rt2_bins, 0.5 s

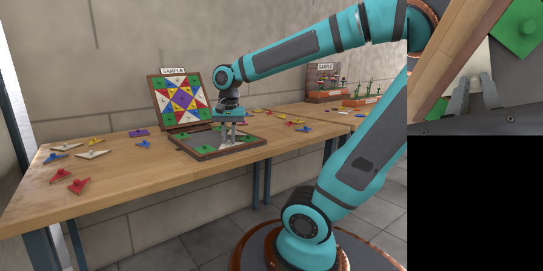R 340 69 35, 0 0 -100, 77 64 0, 21. Camera -183 603 286, 75 -60 -29, -63 -77 -4

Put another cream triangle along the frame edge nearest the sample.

0 129 130 148 128 128 128 197
